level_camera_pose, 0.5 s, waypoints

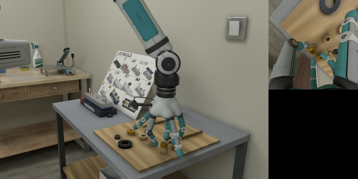R 98 357 711, 0 100 0, 84 0 55, 48, tips 0 -32 146, 110 -36 132, 19 26 147, -19 26 146, -113 -37 129. Base. Camera 413, 0 26 97, 100 -1 0
R525589428500600500584500555048t500500500i500500500m500500500r500500500l500500500 B500500500

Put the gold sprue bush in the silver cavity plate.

R525591428500600500584500555033t500508500i502499497m495493500r505493500
